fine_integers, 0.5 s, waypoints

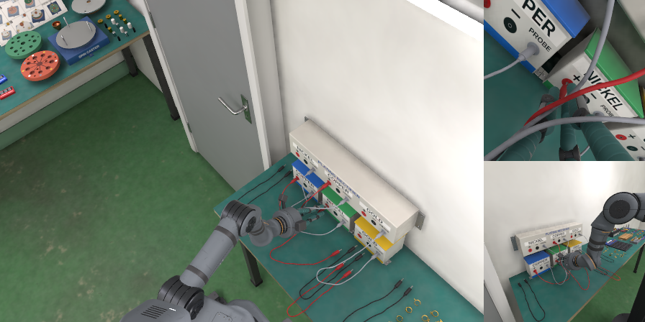R 323 -544 863, -1 -88 -47, 0 -47 88, 15. Base. Camera -430 100 2564, 53 -27 -80, -60 -79 -14
32296,-54434,86262,20656,-81,-73,1464,0,0,0

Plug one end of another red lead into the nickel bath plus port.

32243,-55394,86553,20483,-117,-14,0,0,0,1
